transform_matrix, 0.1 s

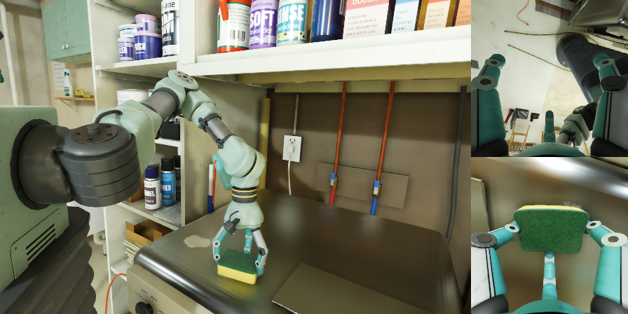R 192 -470 1055, -9 -2 -100, 87 49 -8, 67, tips 0 -53 147, 48 29 146, -13 8 147. L 406 216 1470, 0 0 -100, 0 -100 0, 142, tips 0 82 147, 71 -41 147, -71 -41 147. Camera -343 -347 1421, 96 -17 -20, -17 -99 3
right matrix: -0.485 0.870 -0.087 0.192 0.874 0.485 -0.015 -0.470 0.029 -0.084 -0.996 1.055; gripper: 0.067; thumb: 0.000 -0.053 0.147; index: 0.048 0.029 0.146; middle: -0.013 0.008 0.147
left matrix: 1.000 0.001 -0.002 0.406 0.001 -1.000 0.000 0.216 -0.002 0.000 -1.000 1.470; gripper: 0.142; thumb: 0.000 0.082 0.147; index: 0.071 -0.041 0.147; middle: -0.071 -0.041 0.147

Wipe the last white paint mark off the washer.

right matrix: -0.485 0.870 -0.086 0.213 0.874 0.486 -0.017 -0.468 0.027 -0.084 -0.996 1.063; gripper: 0.052; thumb: 0.000 -0.051 0.147; index: 0.044 0.026 0.147; middle: -0.012 0.007 0.147
left matrix: 1.000 0.001 -0.001 0.406 0.001 -1.000 -0.001 0.216 -0.001 0.001 -1.000 1.469
